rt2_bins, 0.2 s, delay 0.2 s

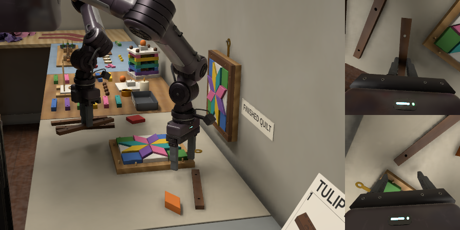R 457 -141 38, 0 0 -100, -70 -71 0, 83. L 200 151 72, 0 0 -100, 48 -88 0, 21. Base. Camera 151 -1359 600, 21 92 -32, 98 -22 1

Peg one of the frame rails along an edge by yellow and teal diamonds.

0 129 127 135 128 128 128 64 137 111 128 128 128 155 225 128 128 128
